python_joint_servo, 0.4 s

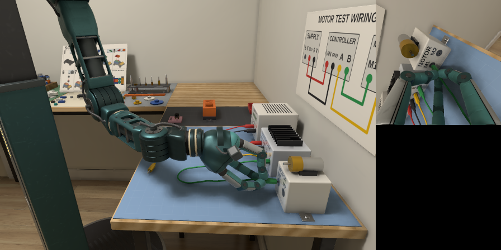R joints 94 18 72 -87 46 -91, 201 -565 44, 53 -59 -61, -40 46 -79, 0, tips 0 -8 147, 6 4 150, -7 4 150. Torso joints 641. Base. Camera -210 -781 364, 63 68 -39, 72 -69 -3
arm.servo_j([1.638, 0.317, 1.260, -1.525, 0.798, -1.592])
arm.gripper.move(0.000)
arm.move_thumb(0.000, -0.008, 0.147)
arm.move_index(0.006, 0.004, 0.150)
arm.move_middle(-0.007, 0.004, 0.150)
torso.move(0.641)
base.move(0.000, 0.000, 0.000)

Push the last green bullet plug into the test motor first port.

arm.servo_j([1.632, 0.325, 1.240, -1.488, 0.797, -1.634])
arm.gripper.move(0.038)
arm.move_thumb(0.000, 0.015, 0.131)
arm.move_index(-0.029, -0.017, 0.112)
arm.move_middle(0.029, -0.017, 0.112)
base.move(0.000, 0.000, 0.001)
